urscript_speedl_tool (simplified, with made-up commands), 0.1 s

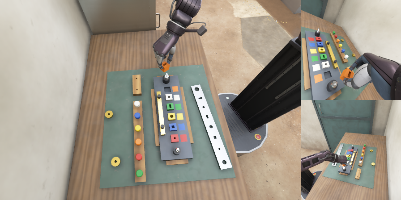R 38 460 388, 0 99 -11, -77 -7 -64, 13, tips 13 22 104, 13 55 105, 6 38 52, -8 35 48, -18 35 43. Base. Camera 599, -3 89 46, 100 3 0

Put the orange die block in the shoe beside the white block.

speedl(in_tool([0.065, 0.009, 0.073, -0.18, 0.03, 0.69]), a=5)
rq_move(255)
set_thumb([0.000, 0.000, 0.000])
set_index([0.000, 0.000, 0.000])
set_middle([0.000, 0.000, 0.000])
set_ring([0.000, 0.000, 0.000])
set_little([0.000, 0.000, 0.000])
set_base([0.000, 0.000, 0.00])
